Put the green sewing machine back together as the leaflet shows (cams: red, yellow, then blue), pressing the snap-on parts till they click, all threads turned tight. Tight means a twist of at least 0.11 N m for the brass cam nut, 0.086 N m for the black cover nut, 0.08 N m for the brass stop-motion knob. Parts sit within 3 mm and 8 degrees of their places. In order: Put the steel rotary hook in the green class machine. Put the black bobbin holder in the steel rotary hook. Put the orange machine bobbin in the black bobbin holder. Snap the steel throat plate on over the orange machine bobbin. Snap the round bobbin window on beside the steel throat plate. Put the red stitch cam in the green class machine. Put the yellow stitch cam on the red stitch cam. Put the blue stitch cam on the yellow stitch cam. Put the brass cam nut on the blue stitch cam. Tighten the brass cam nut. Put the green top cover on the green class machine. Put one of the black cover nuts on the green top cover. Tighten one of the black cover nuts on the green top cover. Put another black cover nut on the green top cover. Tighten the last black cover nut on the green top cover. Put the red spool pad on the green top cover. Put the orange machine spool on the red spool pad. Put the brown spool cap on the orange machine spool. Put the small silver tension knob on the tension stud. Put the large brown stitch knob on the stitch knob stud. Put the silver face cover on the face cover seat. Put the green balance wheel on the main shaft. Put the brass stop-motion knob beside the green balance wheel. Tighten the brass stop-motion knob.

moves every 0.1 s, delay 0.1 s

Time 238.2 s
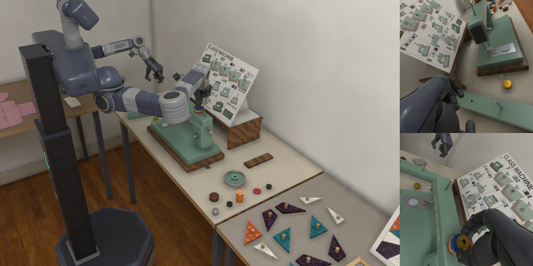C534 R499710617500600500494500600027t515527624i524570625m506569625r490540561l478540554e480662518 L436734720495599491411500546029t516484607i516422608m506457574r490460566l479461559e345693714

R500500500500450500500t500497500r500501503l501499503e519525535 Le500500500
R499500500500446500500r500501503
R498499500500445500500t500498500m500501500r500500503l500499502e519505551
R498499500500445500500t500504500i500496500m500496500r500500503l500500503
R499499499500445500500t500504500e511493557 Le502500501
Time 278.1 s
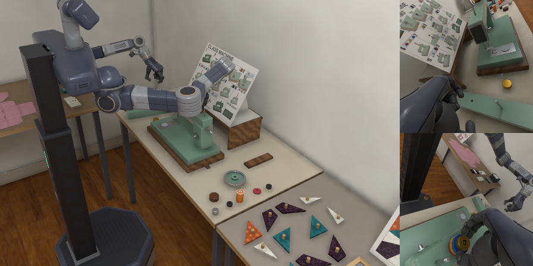C534 R499711617499600500411499545031t515524624i524570625m506570625r490540565l479540558e490665541 L436735720495599491411500546029t516484607i516422608m506457574r490460566l479461559e345693714

R500500500500460500500i500496500m500495500
R500500501500471500500t500502501i500496501m500501500
R499500500500494500500t500502501
R499500497500522500500t500499500i500500499m500499500e498498479
R500500496499544500500t500504499i499498499m500495499r500501499l500500499
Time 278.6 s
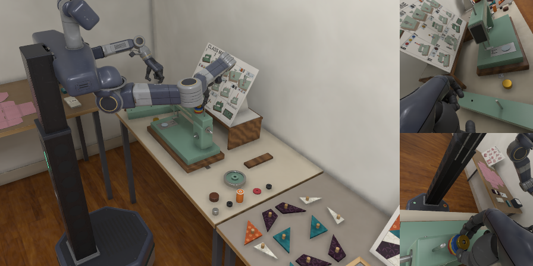C534 R499711618499600500402499521025t515527625i524566626m506568625r490540566l479539559e490662549 L436735721495599491411500546029t516484607i516422608m506457574r490460566l479461559e345693714

R500499497499553500500t501509497i499496498m500493498r500500497l501500497
R500499499500555500500t501510498i499495499m500493498
R500499500501555500500t501510497i499494498m499492497r500500497e482491451
R500499500501555499500t502510497r500500497l501501498
R500500499500550500500t503510497l501501498
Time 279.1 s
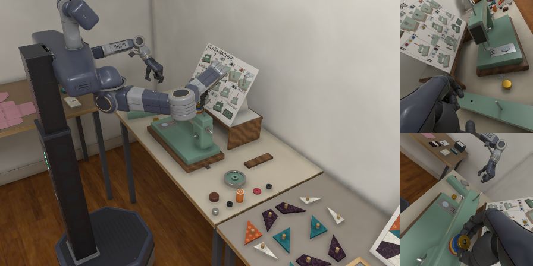C534 R499711617500600499466501594020t513530623i524565625m506565625r490540562l479539556e482658523 L436735720495599491411500546029t516484607i516422608m506457574r490460566l479461559e345693714

R500499499501544500500m500494498r500500497l500500498e485489477
R500499499501535499500r500501497l500500498e491498486
R500499499501519500500t505510498l500500498
hold
Rt506509498m500497499r500501498l500501498
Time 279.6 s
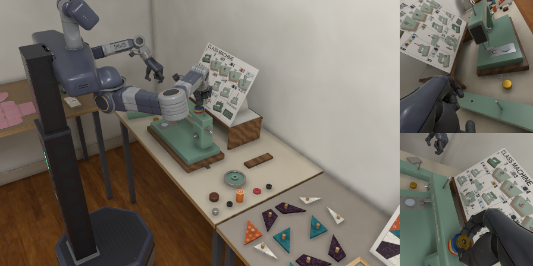C534 R500711617499600500515500599020t513530623i524566625m506563624r490541559l479540553e478654516 L436735720495599491411500546029t516484607i516422608m506457574r490460566l479461559e345693714

Rt506510497i499493498
Rt504506498i499496499m500498499l500500499
R499499500500501499500t500501500i500499500m500499500r500499501l500499501
R499499501t500499500i500501500m500501500
R499499501500500500500t500498500i500503500m500503500
R499499500500492500500t501497500i500504500m500504500e506518504
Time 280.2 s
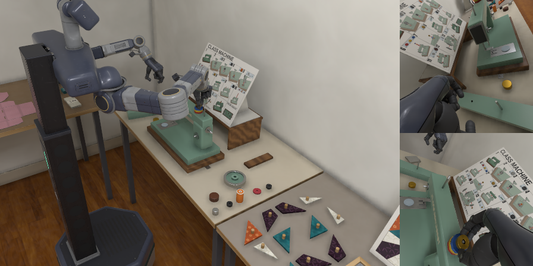C534 R500711617500600500516500599022t512528624i524566625m506564625r490540558l478540552e478654516 L436734720495599491411500546029t516484607i516422608m506457574r490460566l479461559e345693714

R499499500500473500500t501498500i500503500e513549509
R500500499500457500500i500499500
R500501499500450500500i500499500
R499500500500452500500t501499500m500502500r500500503l501500502
R498499500500471501500i500501500r500500504
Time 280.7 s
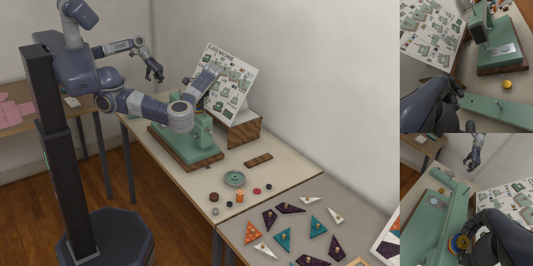C534 R500711617500600500461500592027t513526623i524568625m506568625r490540558l478540553e484671525 L436734720495599491411500546029t516484607i516422608m506457574r490460566l479461559e345693714

R498499499500490501500t502498501r500499503l501499505
R499499498m500501501r500500502
Rt501503501i500496501m500496501r500500505l500500504
Rt501508500i500492500m500492500
Rt501509498i500496499m500496498r500501502
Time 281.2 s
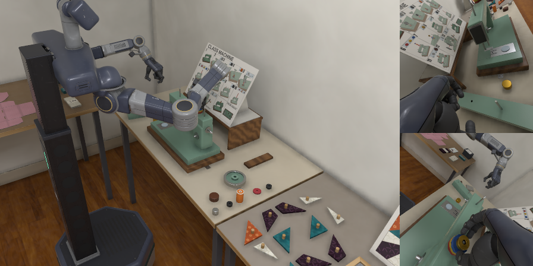C534 R499711617499600500438499578030t514524624i524569625m506569626r490540563l479539558e487673531 L436734720495599491411500546029t516484607i516422608m506457574r490460566l479461559e345693714

Rt502519494i499492497m500492496r500501498l500501498
Rt503526490i498488496m500490495r500500497
Rr500500497l501500497
R499499500500505499500i498487496r500500497l501501498
R499499500500525499500r500500497l501501498e492494479
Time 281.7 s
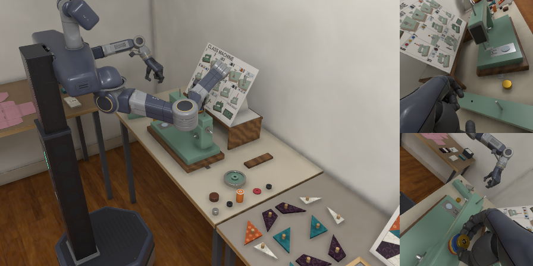C534 R500711617499600500438499579019t515531623i524566625m507564624r490540563l479540557e487673531 L436734720495599491411500546029t516484607i516422608m506457574r490460566l479461559e345693714

R499499499500544500500t503525491i497486496m499489496r500500497l500500498
R498499499500549500500t504528489i497485495m499489496r500500497l500500498e484482467
R498499500500547500500t507527490l500500498e485463476
R498499500501531500500t511526490r499501497l500501498
R497499500501512500500t513526490i497485495l500501498
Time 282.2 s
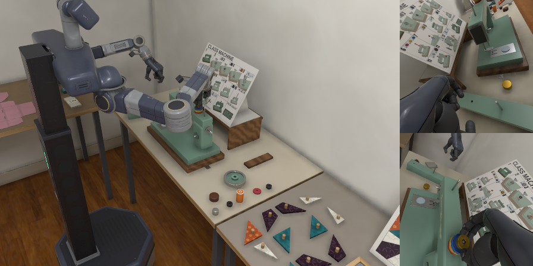C534 R500711617499600499505501600015t508533623i524565625m506561623r491540559l479541553e480663517 L436734720495599491411500546029t516484607i516422608m506457574r490460566l479461559e345693714

hold
Rt514525490m500494498r500501499l500501499
Rt512522492i497486495m500496498
Rt505509497i499494498m500498499
Rt500499500i500501500m500501500r500499500l500499500
Rt500498500i500502500m500502500
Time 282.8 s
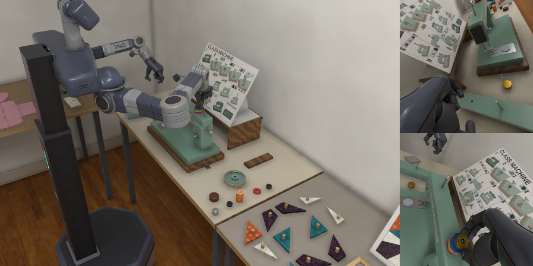C534 R500711617500600501516499599015t508533623i524565625m506560623r490542556l478542551e479661516 L436734720495599491411500546029t516484607i516422608m506457574r490460566l479461559e345693714

Rt500498500i500503500m500503500
R497499500t501497500i500504500m500503500
Rt504491501i500507500m500509501r500500503l501499503
Rt508489501i500505500m500511501r500499504
Rm500510501r500500507
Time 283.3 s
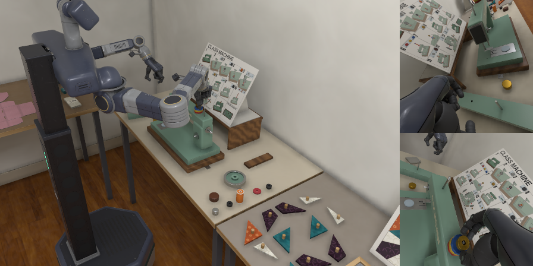C534 R499711617499600501515500599030t509525623i524572625m506568624r490540558l478541553e479660516 L436734720495599491411500546029t516484607i516422608m506457574r490460566l479461559e345693714

Rt504497501m500504501r500500505l501498503
Rm500500501r500500503l501498503
Ri499500500r500500502
Rr500500502l500500502
hold
hold
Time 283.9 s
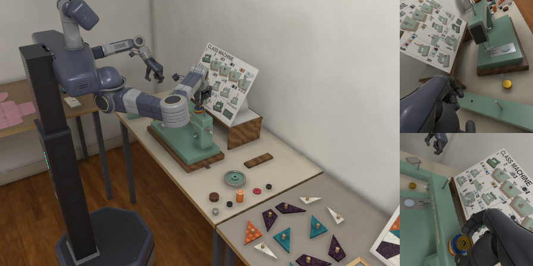C534 R500711617499600500515500599038t515520625i523573625m506573625r490540566l479539558e479661516 L436735720495599491411500546029t516484607i516422608m506457574r490460566l479461559e345693714

Rl500500501 Lt500501500i500499501m500500501
Rl500500501 Lt501504506i500495508m499500509r500501503
Lt502512514i501485515m499494527r500502518l501504509
Lt499521515i502477514m498468545r498481546l499495533
Lt499522509i504482508m499446540r495452553l496466548
Lt501517503i502491502m502447524r498438536l490437534
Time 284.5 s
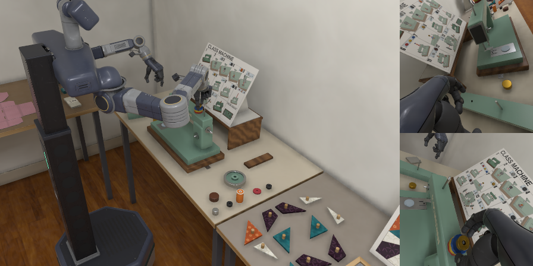C534 R500711617499600500515500599038t515520625i523573625m506573625r490540566l479539559e479661516 L436735720495599491411500546064t517500622i518398623m506444612r489455600l481463582e345693714

Lt500507500i502498501m499469506r500450510l492444512
Lt499503500i502498500m499484500r501477499l497466494
Lr500490498l501487494
Lr500496499
R499498499 L499501499t499492501i500507501m500508500r500505499l501504502
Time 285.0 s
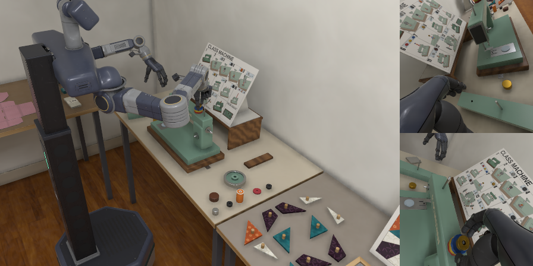C534 R500711617499600500515500599038t515520625i523573625m506573625r490540566l479539559e479661516 L436735720495599491411500546096t515512623i521394624m504394625r487394622l472397603e345693714

R499495499 L499504497500502500500i500512501m500512500r500511500l501509504
R500491498500501500500 L498508494500505500500t500492501i500507501m500511500r500511500l500508504
R502486495500502500500 L497512491499509501500t500495500i500504500r500505500l500502501
R506483489500505500500e494488494 L497516490499512501500m499500500r500502500l500501500
R512484481500508500500 L497518488499514501500t500499500i500501500m500501500l500499500
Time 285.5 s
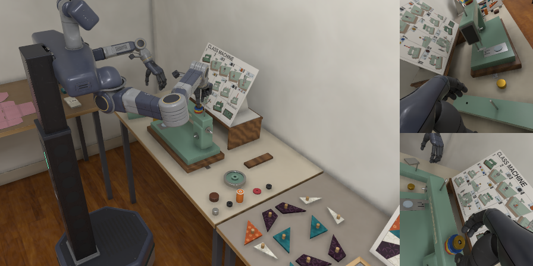C534 R500706616499600500518500598038t515520625i523573625m506573625r490540566l479539559e478659515 L436739718493599491416500555081t515501624i521405626m504406625r487405622l472404607e346695714

R517488474501511500500 L497517488499515502500t500498500l500501500
R521495467501513500500e484499480 L498515489499515502500t500493501i500503500m500503500e516500502
R524501463501515500500e482500479 L498514490498516502500t500499500i500500499m500501500
R525504462500515500500e483502481 L499513491498516502500i500501500m500499500l501502501
R525506462500515500500e484501484 L500512492498516502500
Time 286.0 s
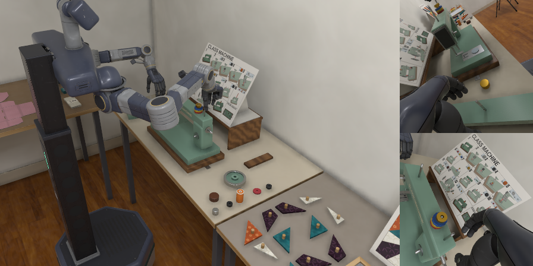C534 R512703600500600502541498591038t515520625i523573625m506573625r490540566l479539559e470656505 L434748712487599490436499577075t515497625i521407625m504408625r487406622l472405607e354697714

R526508462499516500500e486500487 L500512493499516502500m500499500
R524509465499515500500e489501490 L500511494499515502500l500499500
R521509469499513500500e492501493 L501509495499513501500
R517508475499511500500e495500496 L501506495499510501500
R511506484499508500500e498498499 L500504496499507501500
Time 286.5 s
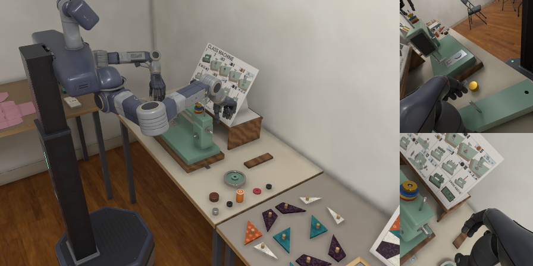C534 R525708581499600501564500577038t515520625i523573625m506573625r490540566l479539559e462657498 L435754709482598492460500591078t515499624i521407626m504407625r487406622l473405607e365697714

R506503491499505500500 L499502499500504501500
R502501496 L499501500500502500500
L499500500
hold
hold
L499503500
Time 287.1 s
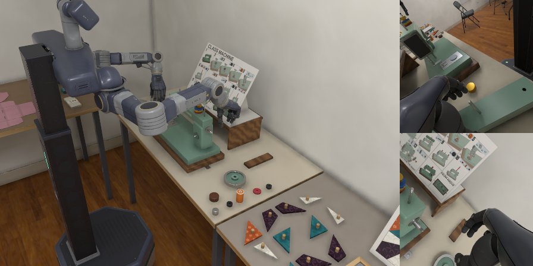C534 R528710577499600500569501573038t515520625i523573625m506573625r490540566l479539559e461656498 L435755708481598493465500594078t515499624i521407626m504407625r487406622l473405607e368697714

L499507500
L498513499
L498518499
L498519500
L498517500
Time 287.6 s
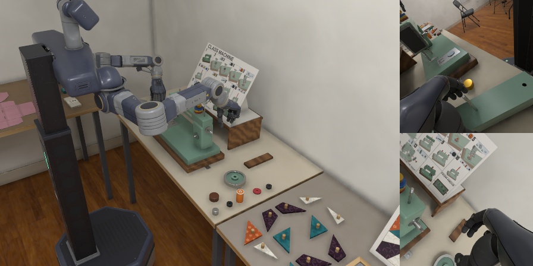C534 R528710577499600500568501573038t515520625i523573625m506573625r490540566l479539559e461656498 L435762708481598492465500594078t515499624i521407626m504407625r487406622l473405607e368700713

L499514500
L499510499
L499506500
L499503500
hold
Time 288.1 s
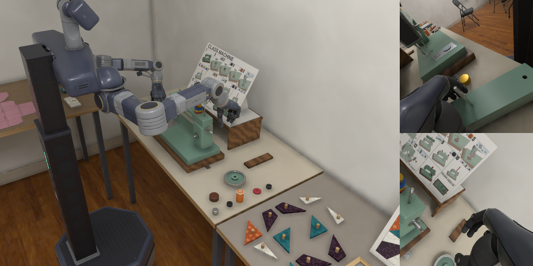C534 R528710577499600500568501573038t515520625i523573625m506573625r490540566l479539559e461656498 L435768708481598493465500594078t515499624i521407626m504407625r487406622l473405607e370703711

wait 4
L499499500
hold
hold
Lt500492500i500508500m500508500r500508500l500507502
Lt500488500i500511500m500512500r500511500l500511502
Lt500489500i500511500m500512500r500511500l500511501
Lt500489500i500511500m500512500r500512500l500512500
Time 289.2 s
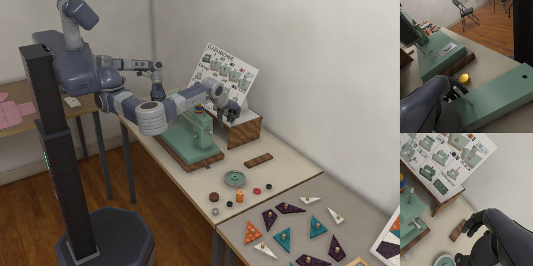C534 R528710577499600500568501573038t515520625i523573625m506573625r490540566l479539559e461656498 L435768708481598493465500594065t515493625i521413626m504413625r487412622l473412609e370703711

Lt500490500i500511500m500510500r500511500l500504500
Lt500495499i500503499m500502499r500505500l500503500
Lt501475495i500509498m500504498
Lt503457488i499517496m500508497r500505499l500502500
Lt504454485i499521496m501511497l500503500
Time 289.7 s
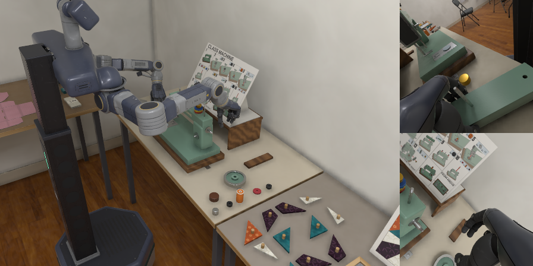C534 R528710577499600500568501573038t515520625i523573625m506573625r490540566l479539559e461656498 L435768708481598493465500594051t515487624i521421625m504421625r487421622l473421609e370703711

Lt504453484i499525495m501515497
Li500526494
Lm500516496r501507499l500504500
Lt503453483m500515496
L499498500
L499494500500499500500
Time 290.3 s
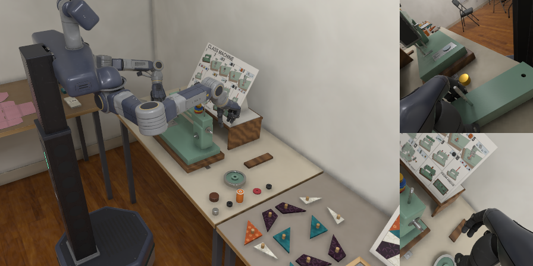C534 R528710577499600500568501573038t515520625i523573625m506573625r490540566l479539559e461656498 L435768708481598493465500594049t516486624i521421625m503421625r487422622l472423609e370703711

L501488497501497500500e495494503
L504482494502494499500t502454483i500525494l501504500e491492505
L507476490503490498500t501455484
L510472486504487497500
L511471483505485497500
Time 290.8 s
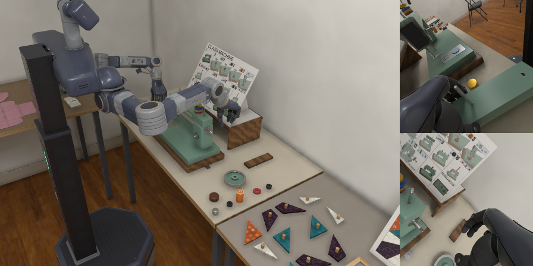C534 R528710578499600500568501573038t515520625i523573625m506573625r490540566l479539559e461657498 L437760705483598494454497589049t517486624i521421625m503422625r487422622l473423609e365701713

L511472480504483497500t500456485i499524495m501514497l501503500
L509472478504482496500e484495502
L507470477504483496500t500457486i500523495e484492503
L505469476503483496500e486491503
L503469475502482496500t499458486
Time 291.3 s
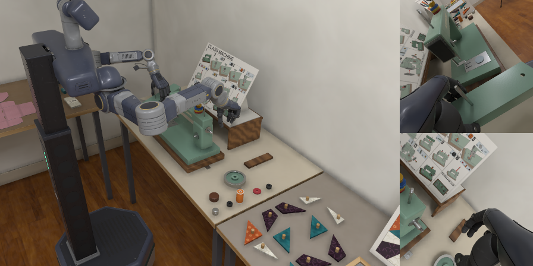C534 R528710577499600500568501573038t515520625i523573625m506573625r490540566l479539559e461656498 L443745694491600499428494569049t517486624i521421625m504422625r487422622l473423609e356698714

L502468474502482496500
L501467473502483496500t499458487m501513497
L500466473501482496500
L501465473500482496500
L503464473500482496500e511480507
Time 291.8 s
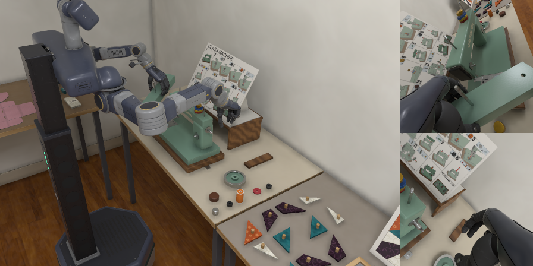C534 R528710577499600500568501573038t515520625i523573625m506573625r490540566l479539559e461656498 L445725678499600501407499538049t517486625i521421625m504422625r487422622l473423609e351691716

L506464473500482496500e519475508
L509464473499482496500t498459487i499522496r501505499
L514463472498482496500
L518464473497482497500
L523465473496483497500
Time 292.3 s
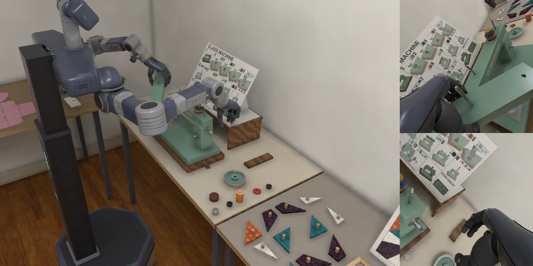C534 R528710577499600500568501573038t515520625i523573625m506573625r490540566l479539559e462656498 L451708665506600500400506508050t516486624i521422626m504422625r488422622l473423609e363680719

Re501499501 L527467473496483498500e553469489
L531470474495483498500e553467483
L534473474495483498500t498460488i500521496r500505499l500503500
L536477474494483499500
L537485473493484500500
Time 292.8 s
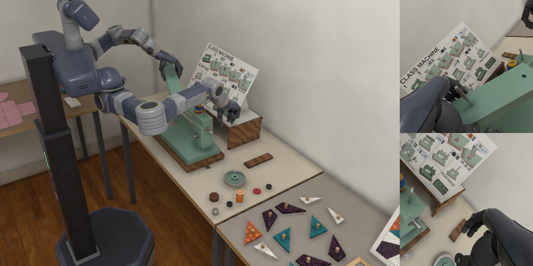C534 R528710577499600500568501573038t515520625i523573625m506573625r490540566l479539559e461656498 L469692650510599494404508475050t516486624i521422626m504422625r488422622l473423609e392664712

R498499500 L537494473493485500500
L532502476494486500500t499461488i500520496m500512497e534496471
L525510479494489501500e525501477
L516513484495492501500e519506481
L508512490497495500500t499460488e511508489
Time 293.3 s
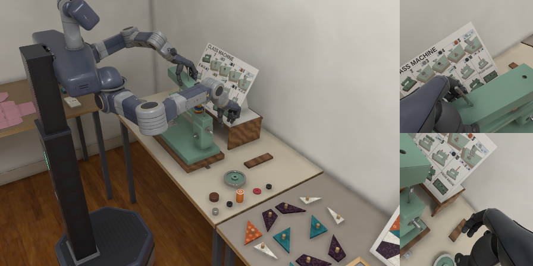C534 R528710577499600500568501573038t515520625i523573625m506573625r490540566l479539559e461656498 L487693636510598485413501451050t515486624i521422626m504422625r487422622l473422609e413660696

L502508496e504504496
L499502499
L498499500500500500500
hold
L498498500
